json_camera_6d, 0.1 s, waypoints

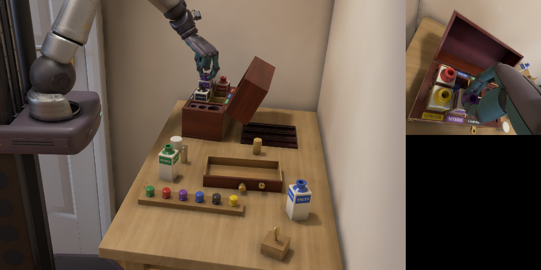R 12 -203 1501, -2 89 46, 87 24 -43, 14, tips 15 30 124, 23 57 126, 7 61 125, -10 43 56, -22 42 51. Base. Camera 667, 3 -89 -45
{"arm": {"position": [0.012, -0.203, 1.501], "rotation": [0.490, -0.395, 0.777, 0.872, 0.238, -0.429], "gripper": 0.014, "thumb": [0.015, 0.030, 0.124], "index": [0.023, 0.057, 0.126], "middle": [0.007, 0.061, 0.125], "ring": [-0.010, 0.043, 0.056], "little": [-0.022, 0.042, 0.051]}, "base": [0.000, 0.000, 0.000]}

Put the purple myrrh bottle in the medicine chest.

{"arm": {"position": [0.012, -0.192, 1.507], "rotation": [0.492, -0.394, 0.776, 0.870, 0.239, -0.431], "gripper": 0.000, "thumb": [0.017, 0.048, 0.119], "index": [0.022, 0.047, 0.122], "middle": [0.006, 0.052, 0.122], "ring": [-0.011, 0.042, 0.056], "little": [-0.021, 0.041, 0.052]}, "base": [0.000, 0.000, -0.001]}
